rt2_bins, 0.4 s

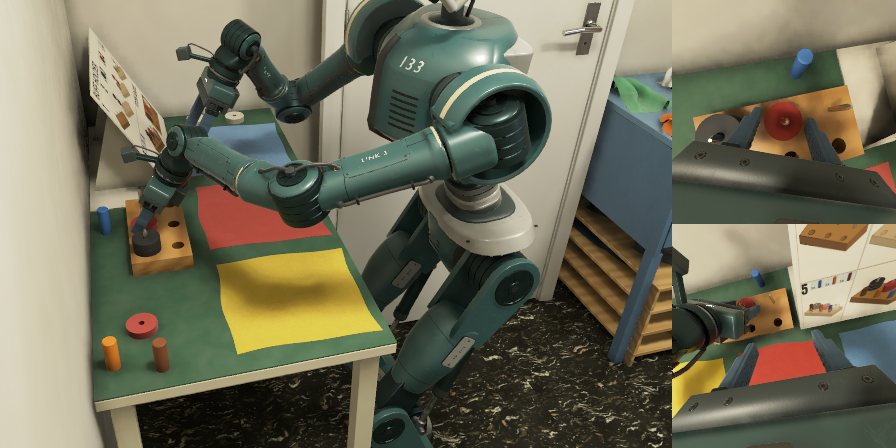R 450 -241 965, 49 0 -87, 0 -100 0, 75. L 570 -143 832, 45 -22 -87, -42 -91 1, 60. Base. Camera 572 1035 1583, -27 -79 -55, -95 30 4

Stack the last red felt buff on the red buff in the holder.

0 128 128 128 128 128 128 81 124 130 147 128 128 128 116 128 128 128
